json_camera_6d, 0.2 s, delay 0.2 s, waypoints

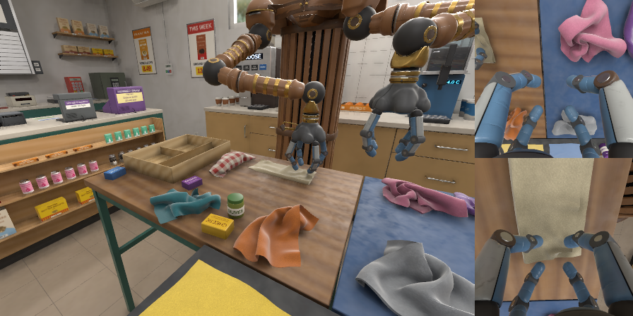R 276 31 867, 2 93 36, 99 -7 14, 59, tips 0 -40 178, 38 0 178, 0 39 178, -39 0 178. L 426 -24 611, 2 93 35, 98 -8 17, 70, tips 0 45 179, 45 0 179, 0 -45 179, -44 0 179. Base. Camera 391, -2 -93 -36
{"right": {"position": [0.276, 0.031, 0.867], "rotation": [-0.157, -0.349, 0.924, 0.987, -0.073, 0.140], "gripper": 0.059, "thumb": [0.000, -0.040, 0.178], "index": [0.038, 0.000, 0.178], "middle": [0.000, 0.039, 0.178], "ring": [-0.039, 0.000, 0.178]}, "left": {"position": [0.426, -0.024, 0.611], "rotation": [-0.188, -0.346, 0.919, 0.982, -0.082, 0.170], "gripper": 0.070, "thumb": [0.000, 0.045, 0.179], "index": [0.045, 0.000, 0.179], "middle": [0.000, -0.045, 0.179], "ring": [-0.044, 0.000, 0.179]}, "base": [0.000, 0.000, 0.000]}

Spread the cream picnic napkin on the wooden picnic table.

{"right": {"position": [0.278, 0.034, 0.869], "rotation": [-0.149, -0.350, 0.925, 0.989, -0.071, 0.132], "gripper": 0.065, "thumb": [0.000, -0.043, 0.179], "index": [0.042, 0.000, 0.179], "middle": [0.000, 0.043, 0.179], "ring": [-0.043, 0.000, 0.179]}, "left": {"position": [0.426, -0.025, 0.611], "rotation": [-0.188, -0.345, 0.919, 0.982, -0.083, 0.169], "gripper": 0.069, "thumb": [0.000, 0.045, 0.179], "index": [0.043, 0.000, 0.179], "middle": [0.000, -0.043, 0.179], "ring": [-0.043, 0.000, 0.179]}, "base": [0.000, 0.000, 0.000]}
